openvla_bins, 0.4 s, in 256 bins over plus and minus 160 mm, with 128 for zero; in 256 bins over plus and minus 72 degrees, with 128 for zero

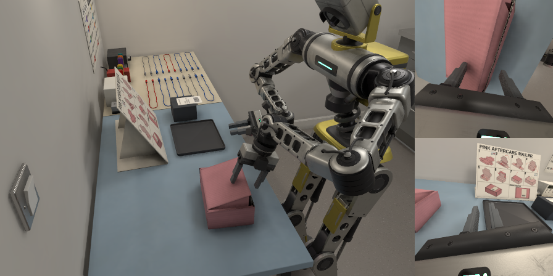R 97 -34 1347, -98 17 -1, -15 -78 61, 23. L 119 136 1093, -34 83 44, 93 23 29, 73. Base. Camera 789, -3 -85 -52

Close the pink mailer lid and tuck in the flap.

119 93 189 164 118 129 53 133 136 134 133 143 103 175 128 128 128
